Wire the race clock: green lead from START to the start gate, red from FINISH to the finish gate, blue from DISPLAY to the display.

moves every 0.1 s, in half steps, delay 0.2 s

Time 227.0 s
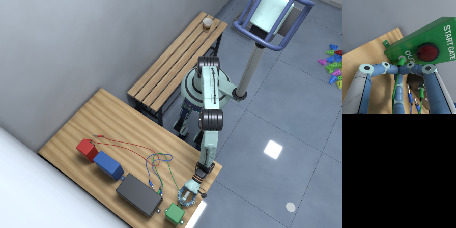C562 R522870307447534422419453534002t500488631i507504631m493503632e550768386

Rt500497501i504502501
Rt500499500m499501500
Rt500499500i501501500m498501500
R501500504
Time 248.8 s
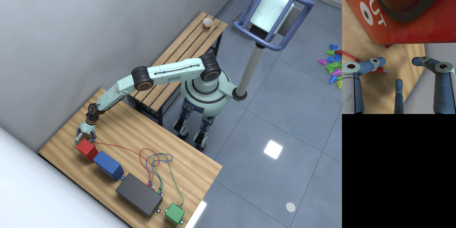C562 R368874398453572449414450510064t500460642i534520642m466520642e465779449

R498502513
R497500521
R495500528
R492500533t500500501
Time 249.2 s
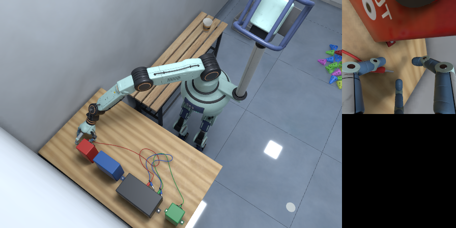C562 R368874399452572449414450510064t500460641i534520642m466520642e465779451

R493500535
R493500535
R492500536
R492500536
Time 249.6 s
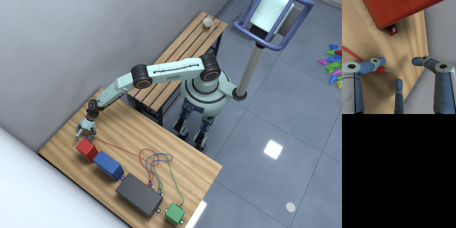C562 R366874407452572449414450510063t500460642i534520642m466520642e464778455

R492500536
R493502529
R495500525
R498490513
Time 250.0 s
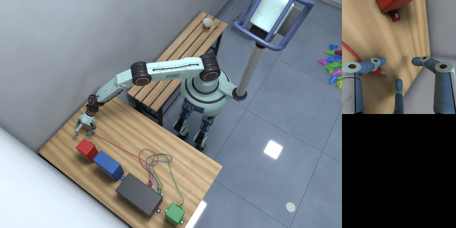C562 R365874414452572449414450510063t500460642i534520642m466520642e463778459

R500476497t500502498i495497493m505497493
R503466495t500510494i490494491m510494491
R506464500499502498500t500512491i490494492m510494492
R511472507487506500500i491495496m509495496
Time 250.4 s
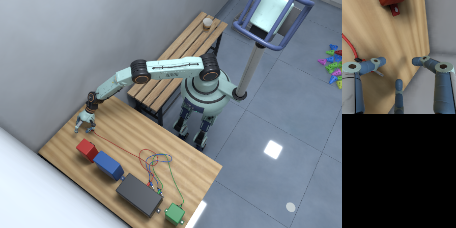C562 R364871416452572449414450510058t500461641i531518638m469518639e463774460

R518484508476512502500
R523488509472520508500t500502499i496497500m505497500
R526490509474530512500t500503499m503498500
R528492508482536516500t500505499
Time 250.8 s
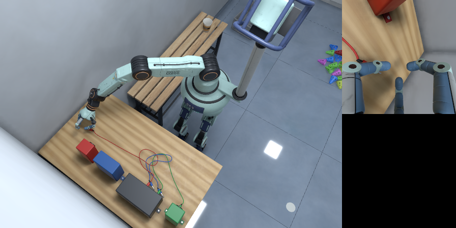C562 R367865417448564444416451522035t500473633i521512632m479512633e465767461

R531492508497542515500t500501499i495497498m504497498
R532494507510546512500t500501499i497499498m502499498
R532500504521544506500t500505498i493496496m507496496
R533506501524542498500t500502501i502501501m498501501
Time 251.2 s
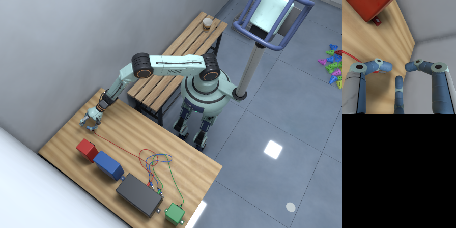C562 R373862419426552457432445548027t500476632i518510632m482510632e469758454

R530508498522540489500t500501501m497502502
R526510496518538484500
R522512495509532477500
R518514493497526471500
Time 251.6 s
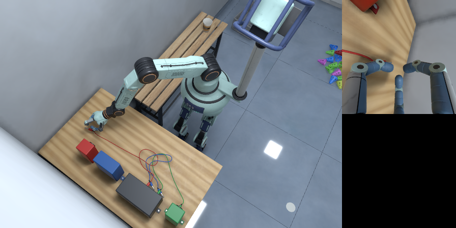C562 R379864422420559490447437557026t500478632i518510632m482510632e474754442

R513514494489522472500
R512514495482518473500
R510514497474516472500
R506512498472512479500
